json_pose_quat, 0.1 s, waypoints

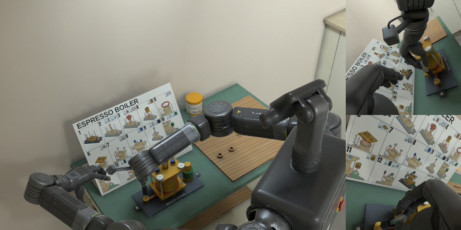R 528 32 134, 0 0 -100, 64 -77 0, 6, tips 13 36 124, 24 56 125, 6 57 125, -10 43 56, -22 42 51. L 596 195 208, -3 -28 -96, 10 95 -28, 96, tips 15 12 123, 21 -106 124, 4 -106 125, -13 -107 122, -28 -104 102. Base. Camera -147 727 1281, 45 -60 -66, -83 -56 -6
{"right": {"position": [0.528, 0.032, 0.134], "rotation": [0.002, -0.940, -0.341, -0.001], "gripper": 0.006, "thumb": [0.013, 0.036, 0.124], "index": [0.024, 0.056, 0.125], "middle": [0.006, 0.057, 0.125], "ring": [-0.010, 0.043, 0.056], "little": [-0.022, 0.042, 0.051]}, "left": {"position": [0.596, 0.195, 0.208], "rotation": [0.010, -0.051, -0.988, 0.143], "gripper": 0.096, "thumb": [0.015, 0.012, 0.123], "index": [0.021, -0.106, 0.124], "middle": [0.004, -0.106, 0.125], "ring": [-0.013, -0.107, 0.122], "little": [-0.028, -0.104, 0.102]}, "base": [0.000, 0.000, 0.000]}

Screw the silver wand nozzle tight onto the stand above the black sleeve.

{"right": {"position": [0.528, 0.035, 0.135], "rotation": [0.000, -0.979, -0.204, 0.001], "gripper": 0.000, "thumb": [0.018, 0.051, 0.119], "index": [0.022, 0.050, 0.123], "middle": [0.005, 0.051, 0.122]}, "left": {"rotation": [0.011, -0.047, -0.989, 0.142]}}
